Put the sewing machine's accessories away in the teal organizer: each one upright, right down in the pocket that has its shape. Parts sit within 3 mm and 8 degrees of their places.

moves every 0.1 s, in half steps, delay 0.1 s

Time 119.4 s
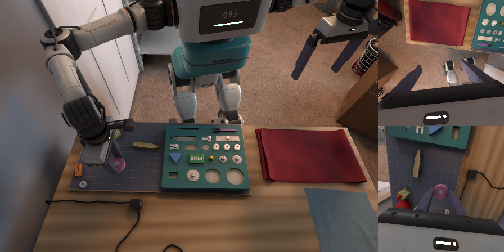C556 R446655324500600500499500400047e407594390 L598613383500600500403500477128e651564433

R632500489
R630500490
R630500490
R631500492
R631500492
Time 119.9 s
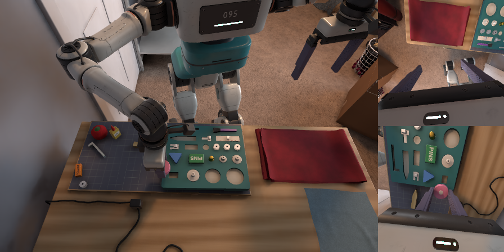C556 R482655322500600500499500400047e424593373 L598613383500600500403500477128e651564433

R628500491
R624502490
R615504492
R582514494
R544526497
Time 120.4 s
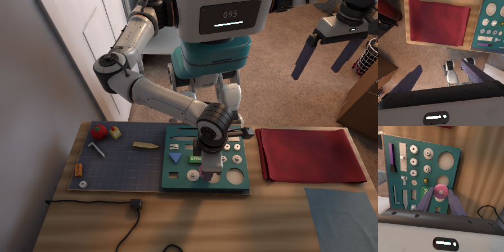C556 R516656320500600500499500400047e451593361 L599613383500600500403500477128e651564433

R516532498499502498500
R504528498
R500516500
hold
hold
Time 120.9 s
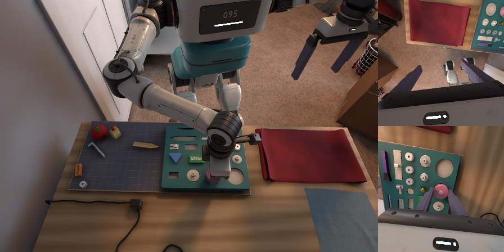C556 R520663319500600500498500400047e456596360 L598613383500600500403500477128e651564433

R497500499
R497502499
R500506500
R500510500
R500512500
R500512500
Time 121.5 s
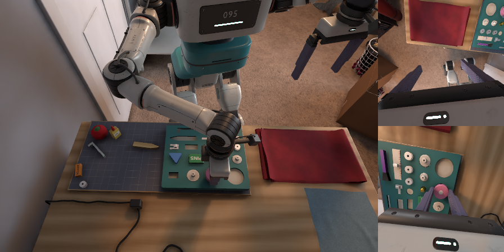C556 R519664319500600500498500400047e456597360 L598613383500600500403500477128e651565433

hold
hold
R500502500500498500510
R500502500500498500507
hold
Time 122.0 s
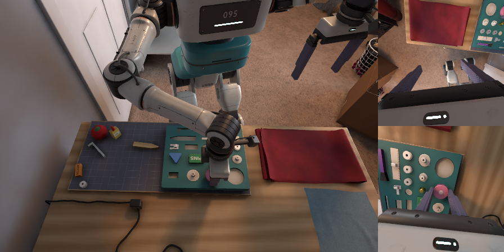C556 R519665319500600500499500400047e456597360 L598613383500600500403500477128e651564433

hold
hold
hold
R500494500
R498474501
